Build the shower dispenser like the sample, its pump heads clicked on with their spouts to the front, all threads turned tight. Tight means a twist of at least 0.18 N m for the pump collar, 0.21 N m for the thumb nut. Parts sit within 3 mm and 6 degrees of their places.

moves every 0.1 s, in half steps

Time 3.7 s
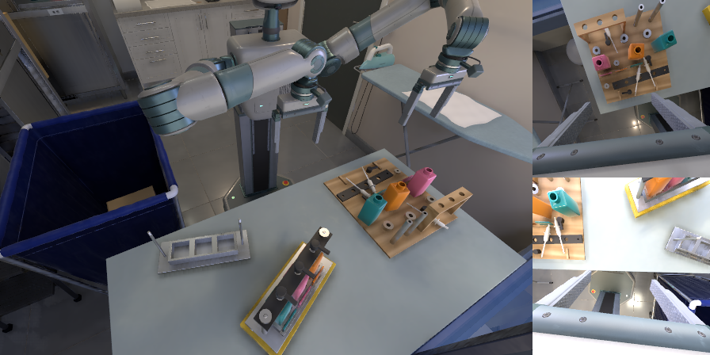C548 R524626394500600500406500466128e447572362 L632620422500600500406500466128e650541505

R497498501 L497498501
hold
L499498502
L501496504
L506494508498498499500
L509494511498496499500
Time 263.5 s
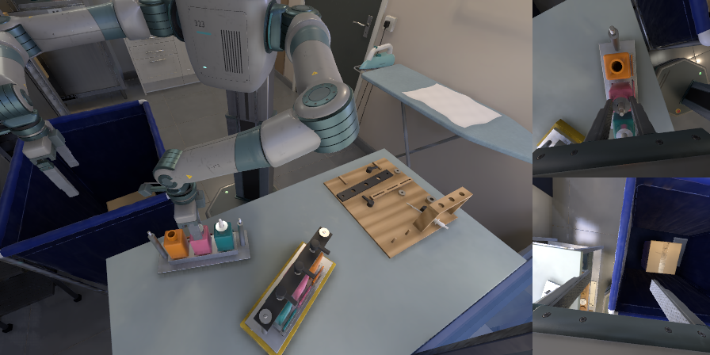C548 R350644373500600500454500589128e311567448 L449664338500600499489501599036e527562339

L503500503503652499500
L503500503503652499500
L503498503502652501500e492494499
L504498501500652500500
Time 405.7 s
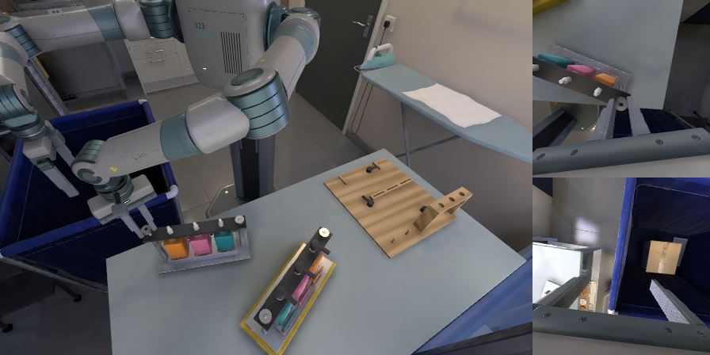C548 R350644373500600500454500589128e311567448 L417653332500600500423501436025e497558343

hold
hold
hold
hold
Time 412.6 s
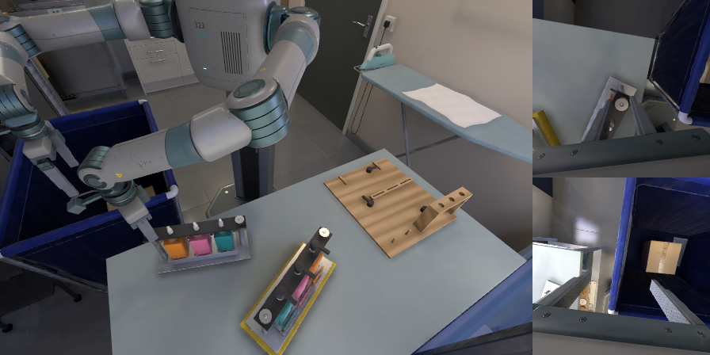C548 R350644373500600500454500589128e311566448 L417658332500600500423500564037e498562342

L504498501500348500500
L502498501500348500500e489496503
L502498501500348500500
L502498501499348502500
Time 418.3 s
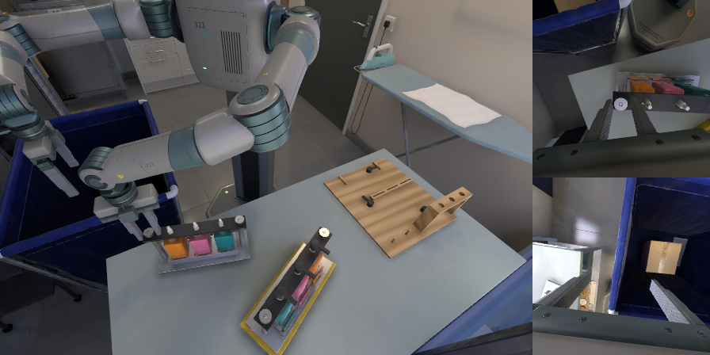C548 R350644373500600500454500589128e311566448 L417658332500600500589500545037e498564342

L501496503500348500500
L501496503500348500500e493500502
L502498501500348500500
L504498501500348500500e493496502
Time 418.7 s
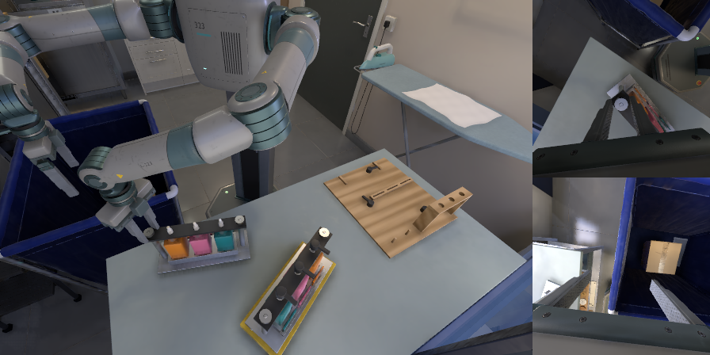C548 R350644373500600500454500589128e311566448 L417658332500600500527500596037e498564342

L504498501500348500500
L504498501500348500500
L503498503500348500500e493496502
L504498501500348500500
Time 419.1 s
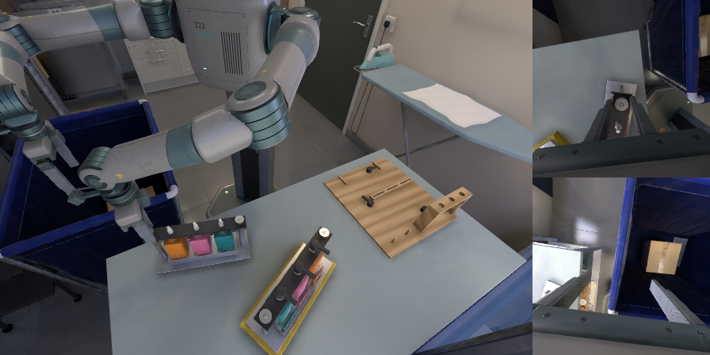C548 R350644373500600500454500589128e311566448 L417658332500600500447500585037e498563342

L502496501500348500500
L502498501500348500500e489496503
L502498501500348500500
L504498501498348499500
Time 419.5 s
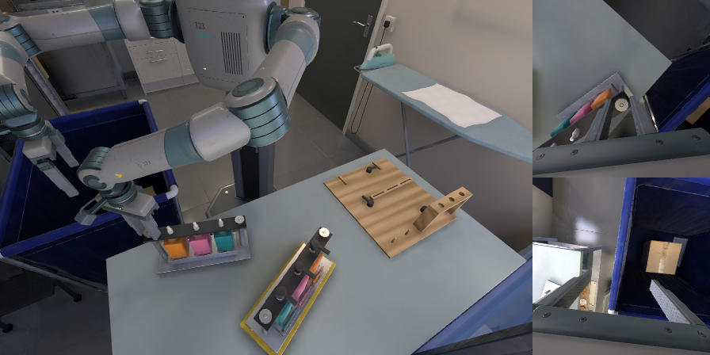C548 R350644373500600500454500589128e311566448 L417658332500600500404500528037e497561343

L503498503500348500500e493496502
L503498503499348502500
L501498503499348502500
L504498501500352500500e491494501
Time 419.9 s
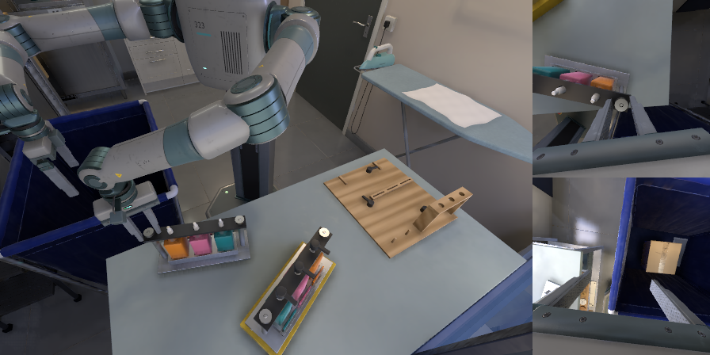C548 R350644373500600500454500589128e311566448 L417658332500600500420500440037e497560343

L504498501500376500500
L502498501500412500484
L501498503500464500500
L501498503500514500500
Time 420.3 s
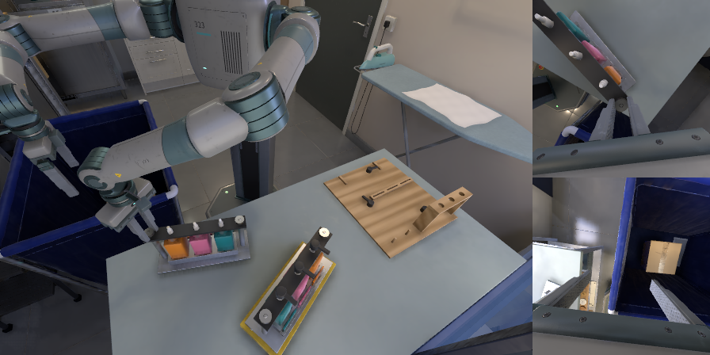C548 R350644373500600500454500589128e311566448 L417658332500600500463500407026e496559343

L502498501500568500500e497506501
L502498501500608500500
L502498501500634500495
L504498501500646500500e500514500
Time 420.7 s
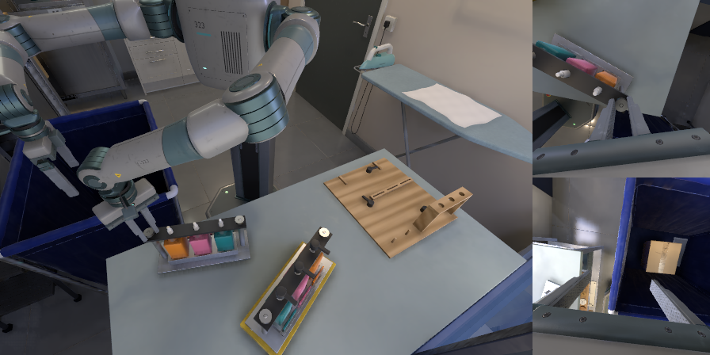C548 R350644373500600500454500589128e311566448 L417658332501600500432501426025e496560343

L503498503500650500500
L503498503500650500500e502510501
L503498503500652500500
L503498503500652500500e496512501
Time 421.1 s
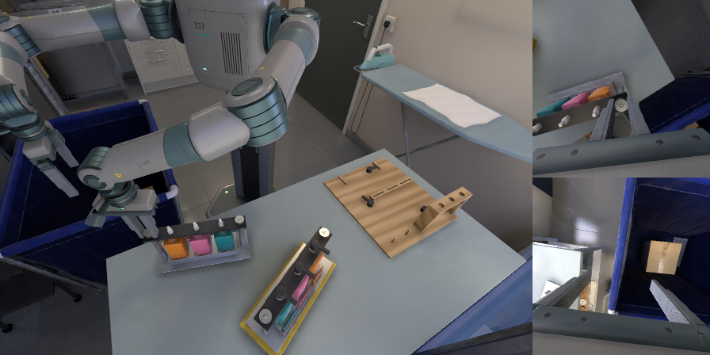C548 R350644373500600500454500589128e311566448 L417658332500600500400500498025e497561343

L505498504502652501500
L505498504502652501500e496508501
L506498502500650500500
L506498502500650500500
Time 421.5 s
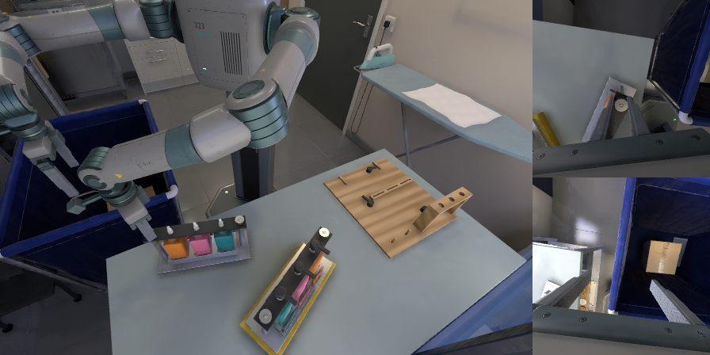C548 R350644373500600500454500589128e311566448 L417658332500600500431500573025e497562342

L506498502500650500500e496512501
L506498502501652498500
L506498500501652498500
L506498500500652500500e496510501
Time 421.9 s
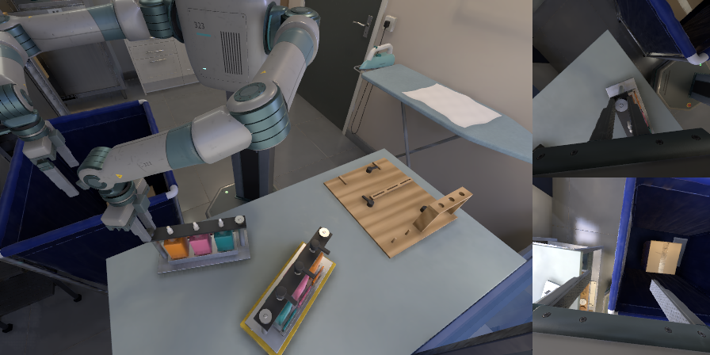C548 R350644373500600500454500589128e311566448 L417658333500600500517500599025e498564342

L506498500500652500500
L506498500500652500500e497502501
L506498500500652500500
L506498500500650500500
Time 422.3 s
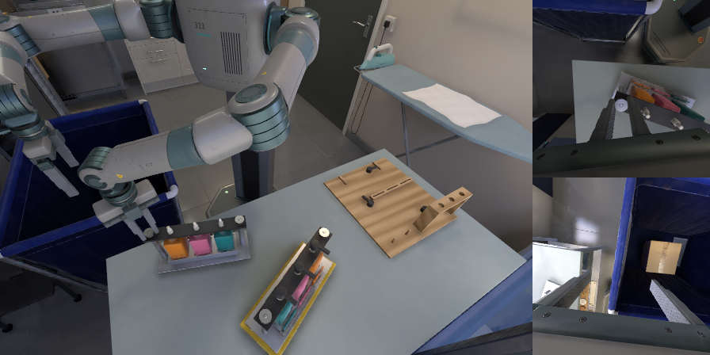C548 R350644373500600500454500589128e311566448 L417658333500600500584500554025e498564342

L505498497500650500500e497510501
L505498497500650500500
L505498497500652500500e491506501
L505498497500652500500
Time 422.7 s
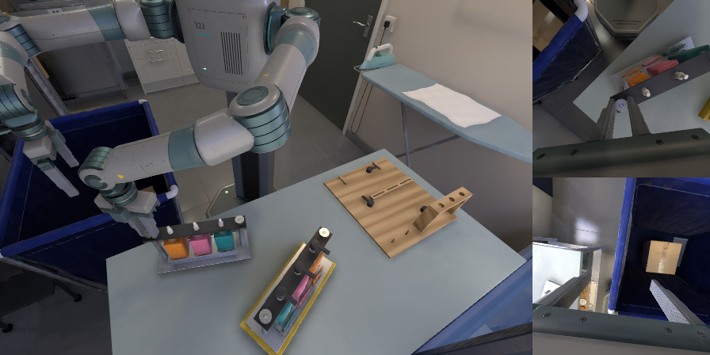C548 R350644373500600500454500589128e311566447 L417658333500600500597500476025e498566342

L505498497500652500500e493500502
L503498499500646500500
L503498499500618500500
L503498499500584500500
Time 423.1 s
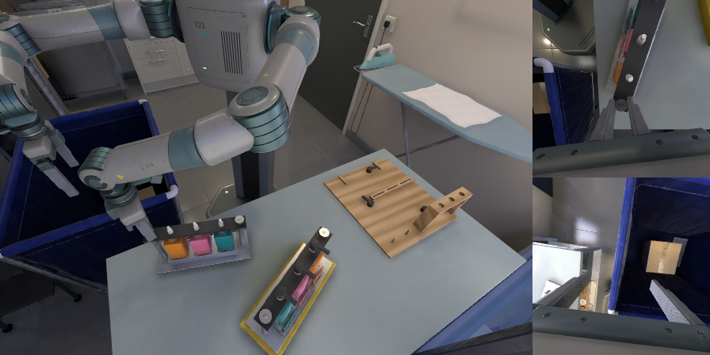C548 R350644373500600500454500589128e311566447 L417658333500600500551500414025e498566342

L503498499500548500500
L503498499500524500500
hold
hold
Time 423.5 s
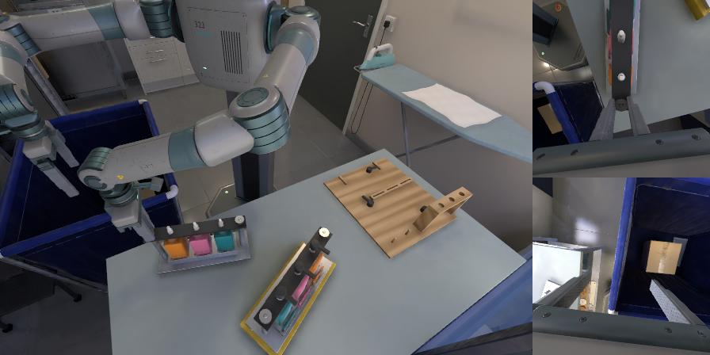C548 R350644373500600500454500589128e311566447 L417658333501600500532500405025e498566342

hold
hold
L503498499497486501512
L503498499497466501500
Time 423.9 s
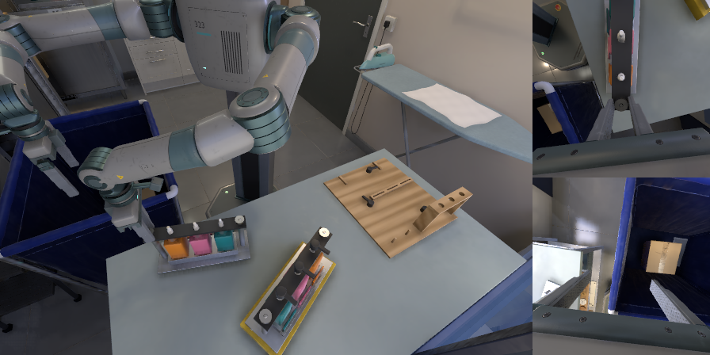C548 R350644373500600500454500589128e311566447 L417658332501600500532500405031e498566342

L502498501499428502500e496496501
L503498503500394500500
L503498503500368500500
L503498503500356500500
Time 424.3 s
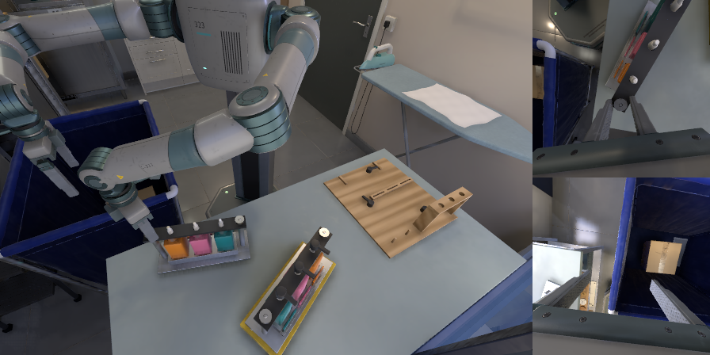C548 R350644373500600500454500589128e311566448 L417658332500600500579500439037e498565342

L502498501500350500500e493500502
L504498501500348500500
L502498501498348499500
L503498503498348499500e493500502
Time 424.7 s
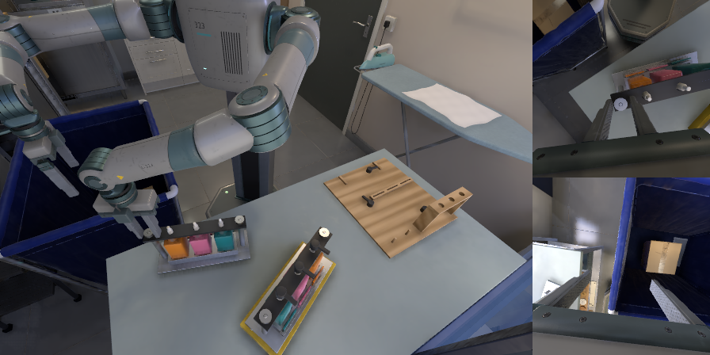C548 R350644373500600500454500589128e311566448 L417658332500600500599500516037e498565342

L503498503498348499500
L503498503500348500500e493496502
L502498501499348502500
L502498501499348502500
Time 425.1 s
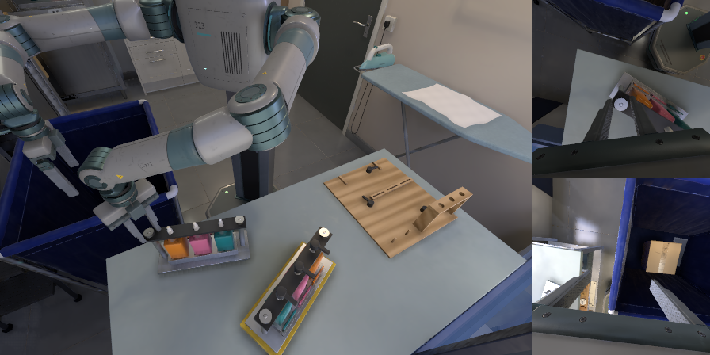C548 R350644373500600500454500589128e311566448 L417658332500600500555500584037e498564342

L502498501500348500500e495496503
L504498501500348500500
L504496501500348500500
L504498501500348500500e491500501
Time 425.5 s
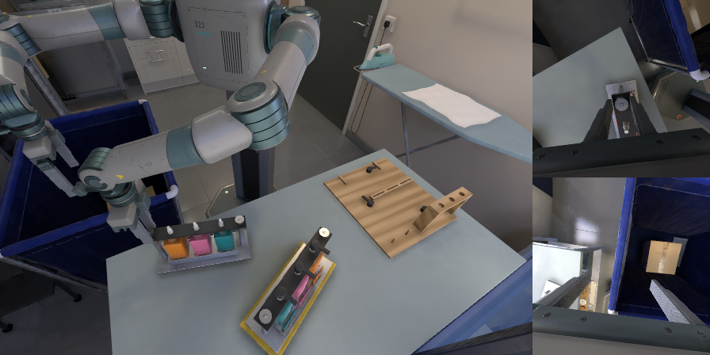C548 R350644373500600500454500589128e311566448 L417658332500600500475500597037e498563342

L504498501500348500500
L502498501500348500500e489494503
L501496503500348500500
L503496503500348500500
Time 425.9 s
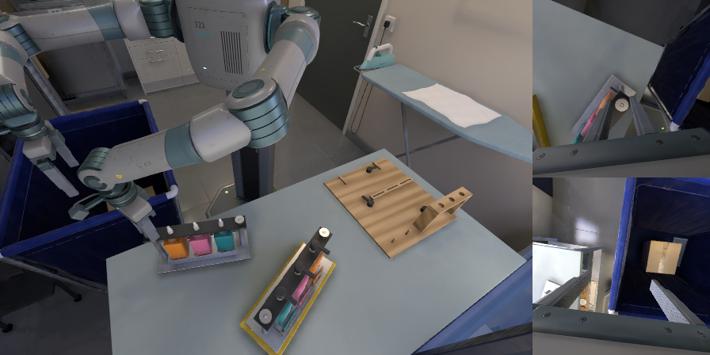C548 R350644373500600500454500589128e311566448 L417658332500600500412500547037e497562342

L503498503500348500500e493496502
L504500501498348499500
L502498501498348499500
L502498501497348501500e493494502
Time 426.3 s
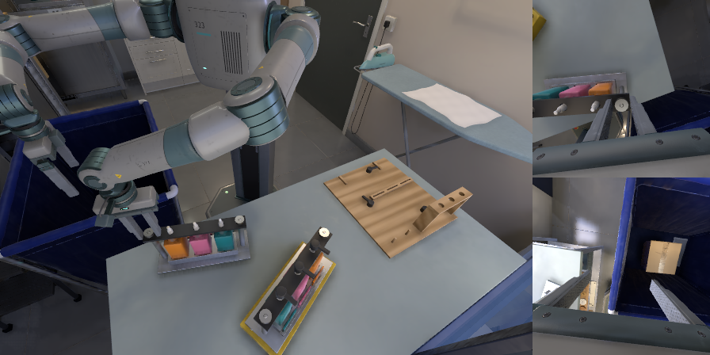C548 R350644373500600500454500589128e311566448 L417658332501600500406501467037e497561343

L503498503499348502500
L503498503499352502500
L503498503500376500500e493496502
L504498501500412500484
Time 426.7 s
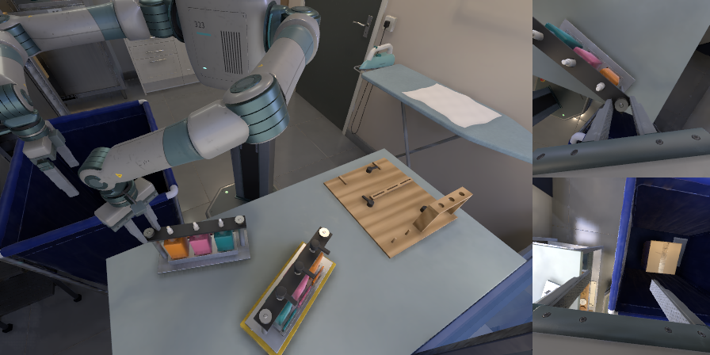C548 R350644373500600500454500589128e311566448 L417658332500600500454500411037e496560343

L502496501500464500500
L502496501500514500500
L502496501500568500500
L502498501500608500495e497508501
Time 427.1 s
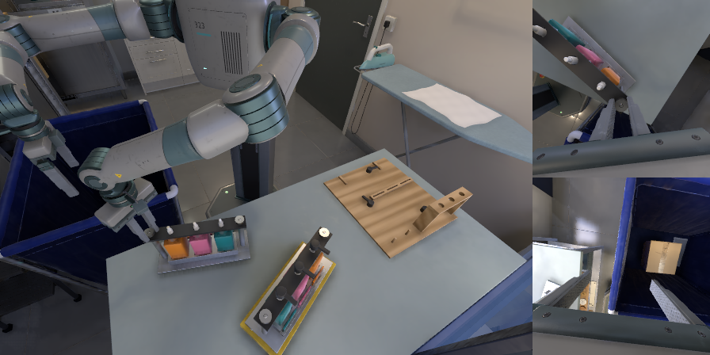C548 R350644373500600500454500589128e311566448 L417658332501600500447500415025e496560343

L501498503500634500500
L501498503500646500500
L503498503502650501500e500514500
L503498503502650501500
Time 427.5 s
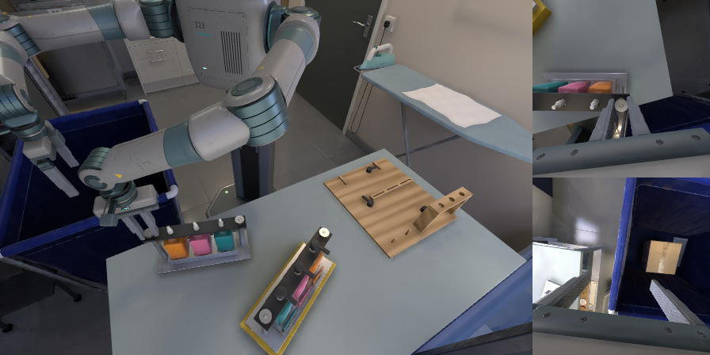C548 R350644373500600500454500589128e311566448 L417658332500600500405500468025e497561343

L503498503502650501500
L503498503500652500500e496512501
L505498504500652500500
L505498504500652500500
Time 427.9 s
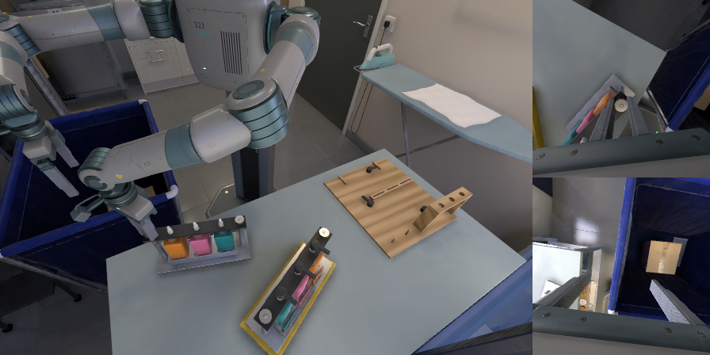C548 R350644373500600500454500589128e311566448 L417658332500600500412500548025e497563342

L505498504500652500500e496510501
L506498502501652498500
L506498502501652498500
L506498502501650498500e495506503
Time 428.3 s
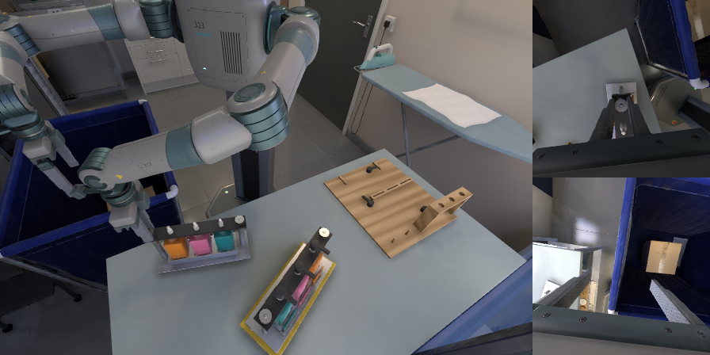C548 R350644373500600500454500589128e311566448 L417658332500600500486500599025e498564342

L506498500500650500500
L506498500500650500500
L506498500500652500500e496510501
L506498500500652500500
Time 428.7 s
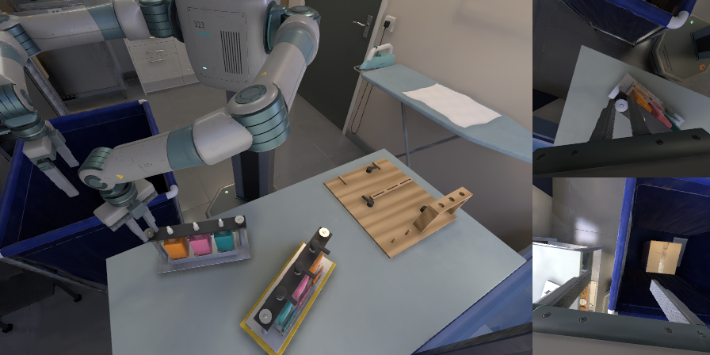C548 R350644373500600500454500589128e311566448 L417658333500600500563500578025e498565342

L507498498500652500500e496506501
L507498498500650500500
L507498498500650500500
L505498497498650499500e493502502
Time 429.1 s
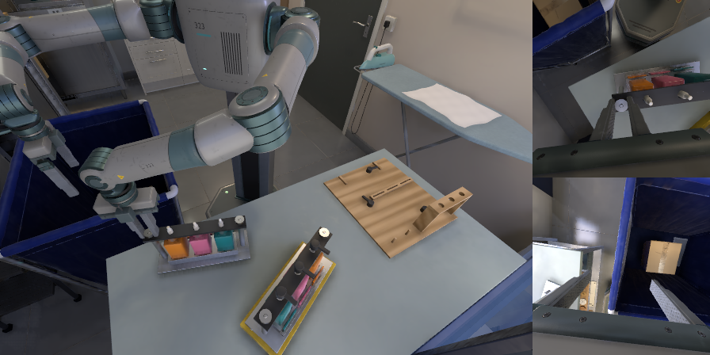C548 R350644373500600500454500589128e311566448 L417658333500600500599500517025e498566342

L505498497498652499500
L505498497498652499500
L503498497500652500500
L503498497500646500500e493504502
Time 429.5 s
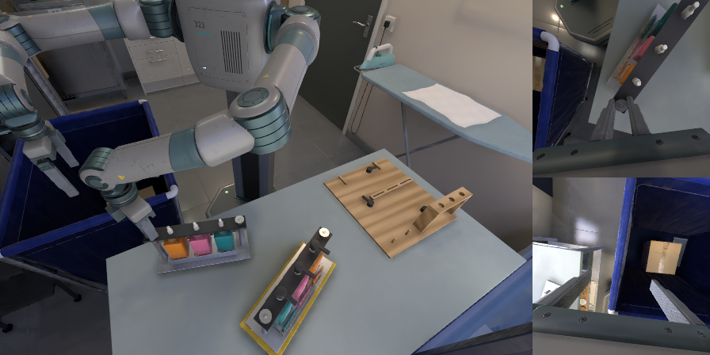C548 R350644373500600500454500589128e311566447 L417659333500600500573500431025e498566342

L503498499500618500500
L503498499500586500500
L503498499500550500500
hold
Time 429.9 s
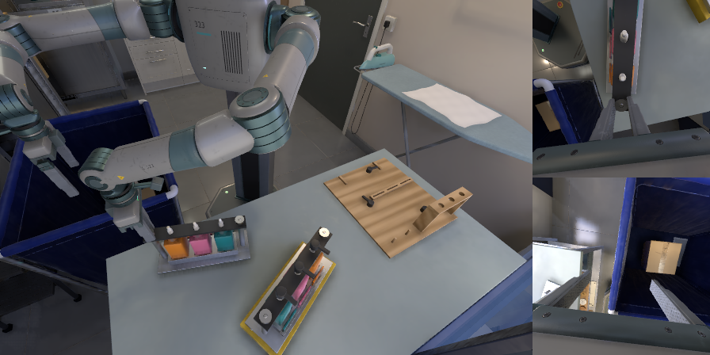C548 R350644373500600500454500589128e311566447 L417659333500600500534500406025e498566342

hold
hold
hold
hold
L503498499497486501512
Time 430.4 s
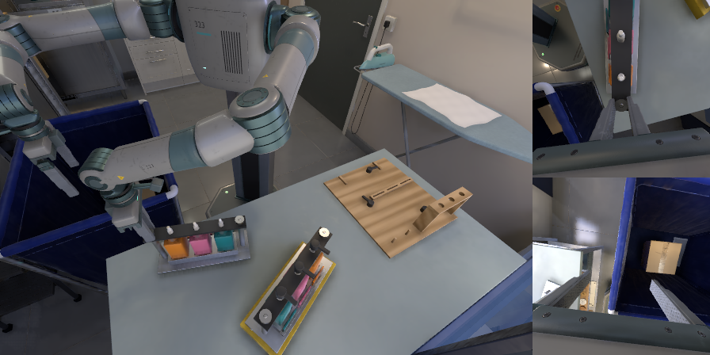C548 R350644373500600500454500589128e311566447 L417659333501600500532500405025e498566342

L503498499497466501500
L502498501500428500500
L503498503500392500500e493498502
L503498503500368500500
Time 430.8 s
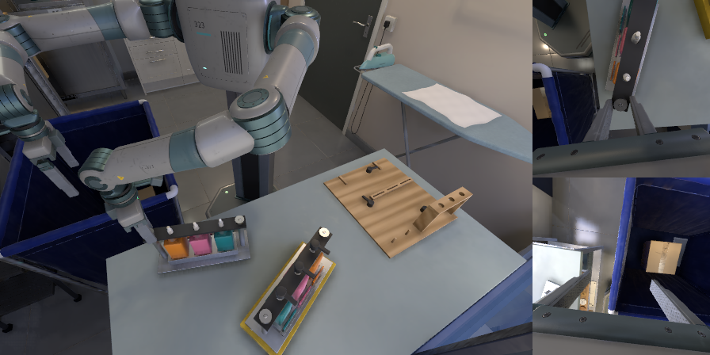C548 R350644373500600500454500589128e311566448 L417659332500600500559500419037e498566342

L502496501500356500500
L502496501500350500500e493498502
L502498501500348500500
L504498501498348499500
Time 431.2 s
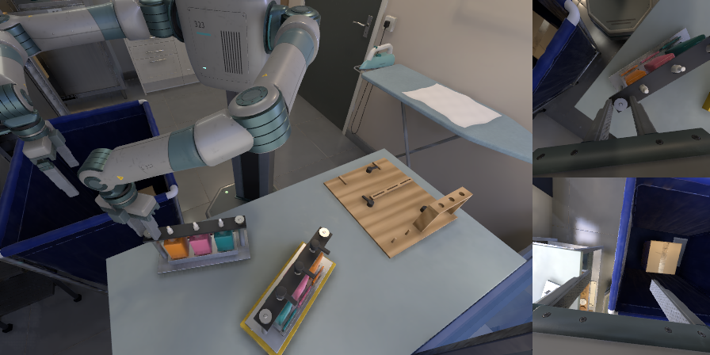C548 R350644373500600500454500589128e311566448 L417658332500600500599500486037e498565342

L503498503498348499500e493498502
L503498503498348499500
L503498503499348502500
L503498503499348502500e496498501
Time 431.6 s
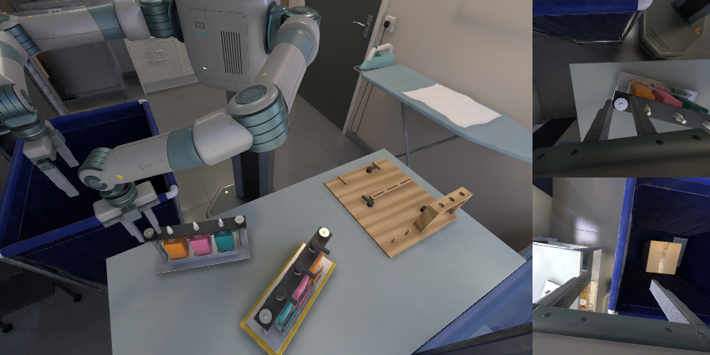C548 R350644373500600500454500589128e311566448 L417658332500600500577500563037e498565342

L504498501500348500500
L502498501500348500500
L502498501500348500500e489496503
L502498501500348500500
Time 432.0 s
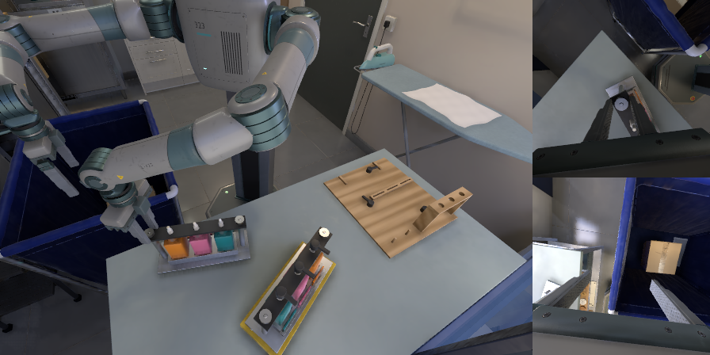C548 R350644373500600500454500589128e311566448 L417658332500600500516500599037e498564342

L504498501500348500500
L504498501500348500500e493496502
L504498501500348500500
L502496501498348499500
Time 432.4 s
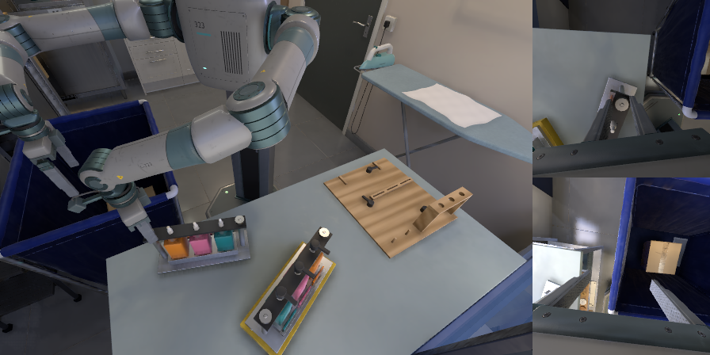C548 R350644373500600500454500589128e311566448 L417659332500600500438500578037e497563342

L503498503500348500500e491500501
L503498503500348500500
L503498503499348502500
L502496501497348501500e493494502
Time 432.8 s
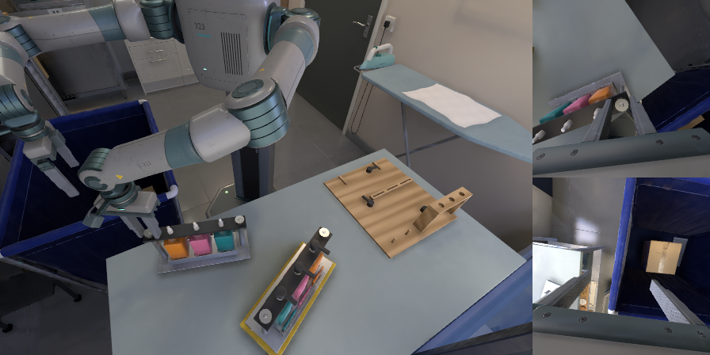C548 R350644373500600500454500589128e311567448 L417659332500600500400500497037e497562343

L502498501498348499500
L502498501500348500500e491490503
L503500503500352500500
L503498503499378502500
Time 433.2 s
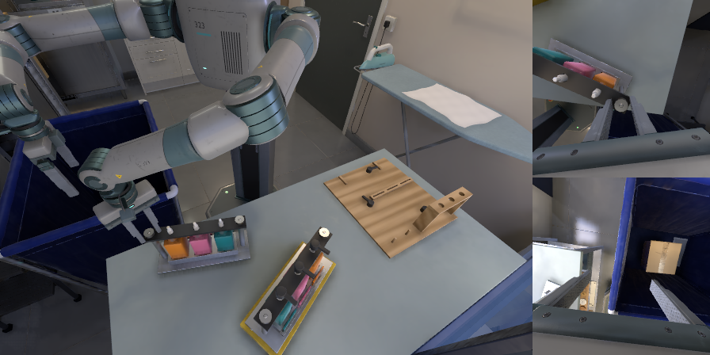C548 R350644373500600500454500589128e311566448 L417659332501600500435500424037e496561343

L503496503499408502500
L504496501499446502500
L504498501500472500500
hold
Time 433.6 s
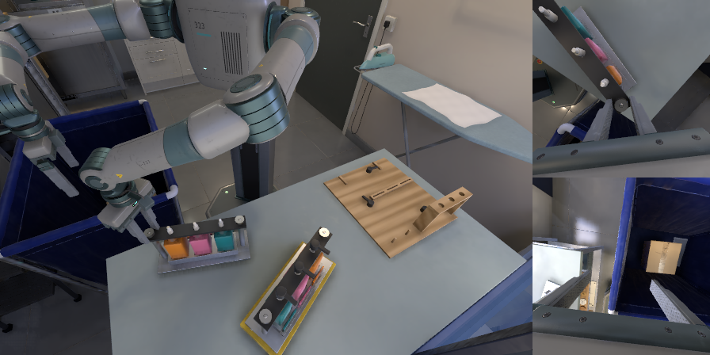C548 R350644373500600500454500589128e311566448 L417658332500600500468500405037e497560343

L501498503
hold
hold
L502498501500520500484
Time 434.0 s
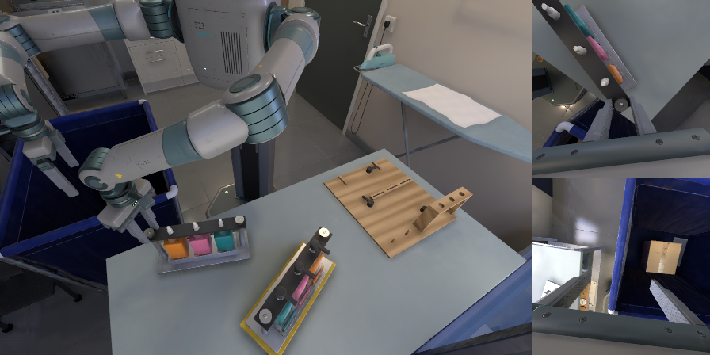C548 R350644373500600500454500589128e311566448 L417658332500600500471500404037e496560343

L504498501500542500500
L504498501500576500500e497504501
L504498501500604500500
L504498501500622500500
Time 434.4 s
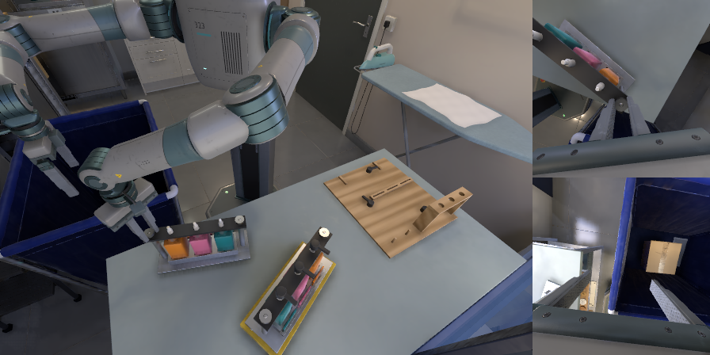C548 R350644373500600500454500589128e311566448 L417658332501600500441500419026e496560343

L504498501500632500495e500514500
L504498501500636500500
L504498501500636500500e496512501
L504498501500636500500
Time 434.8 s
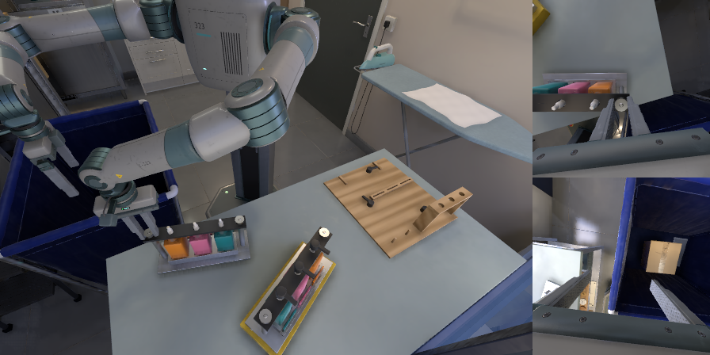C548 R350644373500600500454500589128e311566448 L417658332500600500402500478025e497562343

L504498501500636500500e497508501
L504498501500636500500
L504498501500638500500
L504498501501638498500e495506503
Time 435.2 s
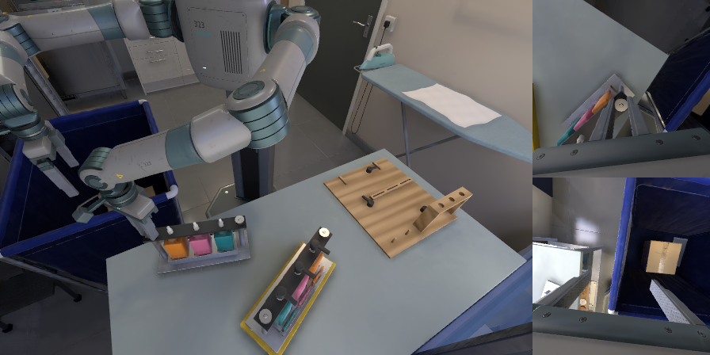C548 R350644373500600500454500589128e311566448 L417658332500600499413500550025e498563342

L506498502501638498500
L506498502501636498500
L506498502501636498500e497512501
L506498502501636498500e493506502
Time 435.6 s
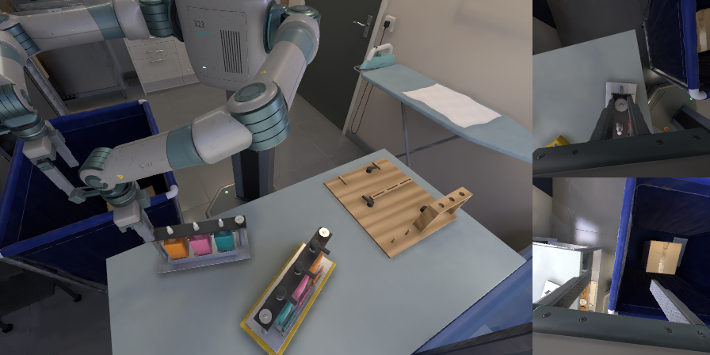C548 R350644373500600500454500589128e311566447 L417659332500600500462500592025e498564342

L506498502501636498500
L506498500501626498500
L506498500501612498500
L506498500500592500500e491504501
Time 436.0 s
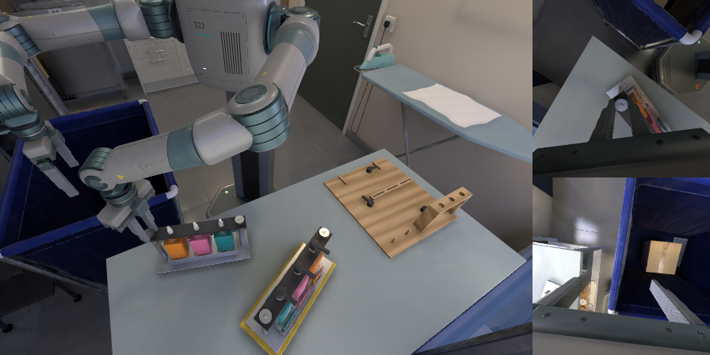C548 R350644373500600500454500589128e311566448 L417659333500600500539500592025e498565342

L506498500500576500500
L506498500500566500500
L506498500500562500500
L504498499500560500500
